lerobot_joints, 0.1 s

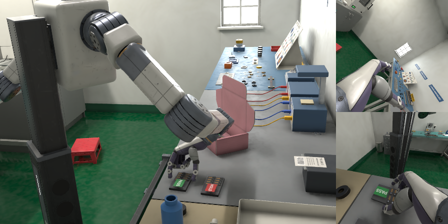R joints 17 54 -52 98 86 -101 -83, 226 -319 23, -44 -35 -83, -63 78 0, 44, tips 15 6 125, 15 87 126, 7 44 73, -10 40 65, -21 39 59. L joints -49 10 61 138 73 -22 71, 310 499 369, 95 -31 1, -31 -95 8, 96, tips 15 12 123, 21 -106 124, 4 -106 125, -13 -107 122, -28 -104 102. Torso joints 800. Base. Camera -353 -1232 657, 48 81 -35, 85 -53 -6
{"right_j1.pos": 17.1, "right_j2.pos": 54.2, "right_j3.pos": -52.5, "right_j4.pos": 98.0, "right_j5.pos": 86.1, "right_j6.pos": -101.5, "right_j7.pos": -83.1, "right_grip.pos": 46, "right_thumb_x.pos": 15.2, "right_thumb_y.pos": 6.3, "right_thumb_z.pos": 125.2, "right_index_x.pos": 15.4, "right_index_y.pos": 87.0, "right_index_z.pos": 126.2, "right_middle_x.pos": 6.5, "right_middle_y.pos": 43.9, "right_middle_z.pos": 73.5, "right_ring_x.pos": -9.8, "right_ring_y.pos": 40.2, "right_ring_z.pos": 65.3, "right_little_x.pos": -21.4, "right_little_y.pos": 39.1, "right_little_z.pos": 59.1, "left_j1.pos": -49.2, "left_j2.pos": 10.3, "left_j3.pos": 61.3, "left_j4.pos": 138.2, "left_j5.pos": 73.2, "left_j6.pos": -22.3, "left_j7.pos": 71.2, "left_grip.pos": 100, "left_thumb_x.pos": 15.0, "left_thumb_y.pos": 12.0, "left_thumb_z.pos": 123.1, "left_index_x.pos": 21.1, "left_index_y.pos": -105.6, "left_index_z.pos": 124.2, "left_middle_x.pos": 4.0, "left_middle_y.pos": -106.2, "left_middle_z.pos": 125.3, "left_ring_x.pos": -12.6, "left_ring_y.pos": -106.9, "left_ring_z.pos": 121.5, "left_little_x.pos": -28.1, "left_little_y.pos": -104.4, "left_little_z.pos": 102.2, "t1.pos": 800.2, "forward.pos": 0.0, "left.pos": 0.0, "turn_left.pos": 0.0}

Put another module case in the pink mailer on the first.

{"right_j1.pos": 16.7, "right_j2.pos": 53.9, "right_j3.pos": -52.8, "right_j4.pos": 97.0, "right_j5.pos": 85.5, "right_j6.pos": -100.8, "right_j7.pos": -83.9, "right_grip.pos": 42, "right_thumb_x.pos": 15.2, "right_thumb_y.pos": 6.3, "right_thumb_z.pos": 124.2, "right_index_x.pos": 15.4, "right_index_y.pos": 86.0, "right_index_z.pos": 126.2, "right_middle_x.pos": 6.5, "right_middle_y.pos": 43.9, "right_middle_z.pos": 74.5, "right_ring_x.pos": -9.8, "right_ring_y.pos": 40.2, "right_ring_z.pos": 66.3, "right_little_x.pos": -20.4, "right_little_y.pos": 39.1, "right_little_z.pos": 59.1, "left_j1.pos": -49.2, "left_j2.pos": 10.3, "left_j3.pos": 61.3, "left_j4.pos": 138.2, "left_j5.pos": 73.2, "left_j6.pos": -22.2, "left_j7.pos": 71.1, "left_grip.pos": 100, "left_thumb_x.pos": 15.0, "left_thumb_y.pos": 12.0, "left_thumb_z.pos": 123.1, "left_index_x.pos": 21.1, "left_index_y.pos": -105.6, "left_index_z.pos": 124.2, "left_middle_x.pos": 4.0, "left_middle_y.pos": -106.2, "left_middle_z.pos": 125.3, "left_ring_x.pos": -12.6, "left_ring_y.pos": -106.9, "left_ring_z.pos": 121.5, "left_little_x.pos": -28.1, "left_little_y.pos": -104.4, "left_little_z.pos": 102.2, "t1.pos": 800.3, "forward.pos": -0.1, "left.pos": 0.0, "turn_left.pos": 0.0}
